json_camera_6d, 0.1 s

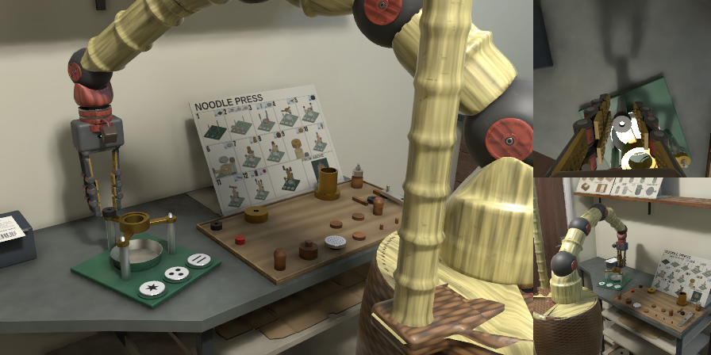R -338 51 1137, 0 94 34, 81 -20 54, 33. Base. Camera 1372, 1 -94 -35
{"arm": {"position": [-0.338, 0.051, 1.137], "rotation": [-0.580, -0.277, 0.766, 0.815, -0.200, 0.544], "gripper": 0.033}, "base": [0.000, 0.000, 0.000]}

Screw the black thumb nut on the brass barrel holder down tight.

{"arm": {"position": [-0.328, 0.059, 1.111], "rotation": [-0.580, -0.284, 0.764, 0.815, -0.200, 0.544], "gripper": 0.033}, "base": [0.000, 0.000, 0.000]}
